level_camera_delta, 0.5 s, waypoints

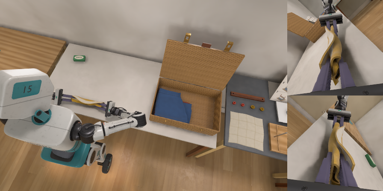R -354 1361 578, -87 28 42, 19 -59 78, 18. L -529 1362 622, 96 27 -3, -19 60 -78, 18. Base. Camera 1412, 3 90 44, 100 -3 0

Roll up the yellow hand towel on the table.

R499515496481502503499 L499515497482499506499 B500500500
